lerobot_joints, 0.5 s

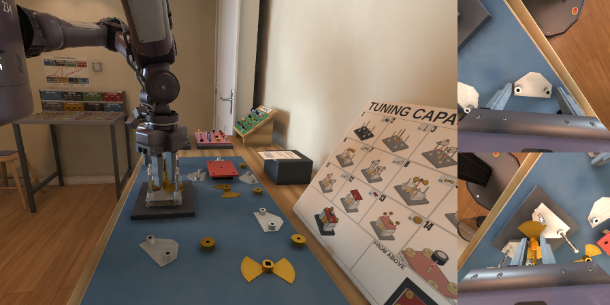R joints 108 11 -115 106 -65 11 55, 402 -4 916, 0 0 -100, 78 63 0, 23. L joints 105 52 -123 121 -67 -2 16, 388 218 876, 0 0 -100, -65 76 0, 85. Torso joints 732. Base. Camera 380 -562 1148, 29 91 -29, 96 -29 4
{"right_j1.pos": 107.8, "right_j2.pos": 11.4, "right_j3.pos": -115.0, "right_j4.pos": 106.3, "right_j5.pos": -64.7, "right_j6.pos": 10.9, "right_j7.pos": 54.6, "right_grip.pos": 21, "left_j1.pos": 105.3, "left_j2.pos": 51.9, "left_j3.pos": -123.4, "left_j4.pos": 120.6, "left_j5.pos": -66.9, "left_j6.pos": -2.4, "left_j7.pos": 16.4, "left_grip.pos": 77, "t1.pos": 731.8, "forward.pos": 0.0, "left.pos": 0.0, "turn_left.pos": 0.0}

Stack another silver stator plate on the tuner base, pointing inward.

{"right_j1.pos": 108.4, "right_j2.pos": 11.5, "right_j3.pos": -114.6, "right_j4.pos": 106.4, "right_j5.pos": -65.2, "right_j6.pos": 11.5, "right_j7.pos": 54.8, "right_grip.pos": 27, "left_j1.pos": 105.9, "left_j2.pos": 52.1, "left_j3.pos": -123.0, "left_j4.pos": 121.0, "left_j5.pos": -67.5, "left_j6.pos": -1.9, "left_j7.pos": 16.6, "left_grip.pos": 59, "t1.pos": 731.8, "forward.pos": 0.1, "left.pos": -0.1, "turn_left.pos": 0.0}
